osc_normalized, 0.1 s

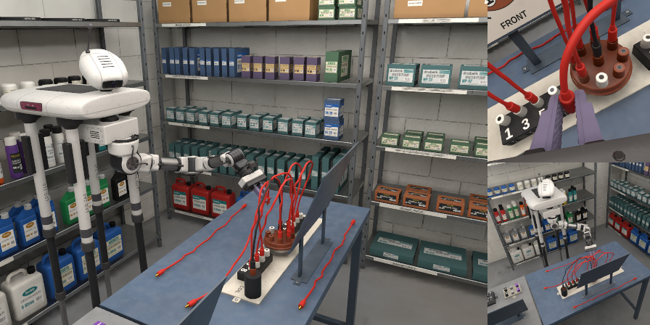R 843 157 175, 75 -16 -64, -28 -96 -9, 15. Base. Camera 1479 -1237 835, -45 84 -31, 88 47 -1

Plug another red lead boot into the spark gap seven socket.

[0.001, 0.002, 0.000, 0.000, 0.000, 0.000, 0.99, 0.000, 0.000, 0.000]
